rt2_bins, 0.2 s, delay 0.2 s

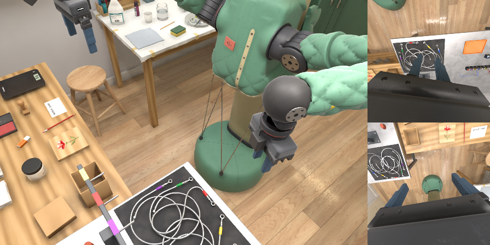R 777 -88 512, 0 0 -100, 0 -100 0, 110. L 626 461 365, 0 0 -100, 40 92 0, 32. Camera 1014 601 915, -45 -49 -75, -74 67 0

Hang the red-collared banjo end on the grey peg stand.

0 128 128 128 128 128 128 0 130 113 103 127 127 101 181
